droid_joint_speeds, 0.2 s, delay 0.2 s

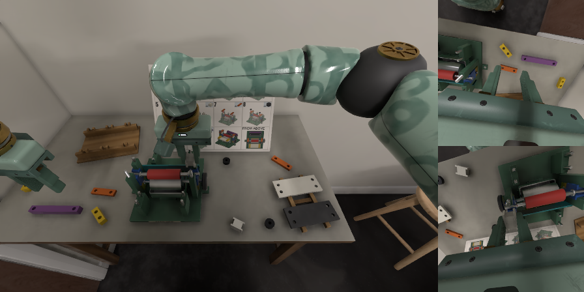R joints 105 0 -96 85 127 -102 117, 446 71 172, 0 -1 -100, 0 100 -1, 21. L joints 99 85 -85 131 130 -114 80, 358 362 192, 0 0 -100, 7 100 0, 38. Torso joints 282. Base. Head 0 49. Camera 167 0 534, 66 0 -75, 0 -100 0

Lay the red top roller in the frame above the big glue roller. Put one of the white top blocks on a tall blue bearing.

[-0.03, 0.00, -0.01, -0.01, -0.04, 0.02, -0.02, 1.00, 0.00, -0.01, 0.00, 0.00, 0.00, 0.00, 0.01, 0.65, 0.000, 0.000, 0.000, 0.00, 0.00, 0.00]
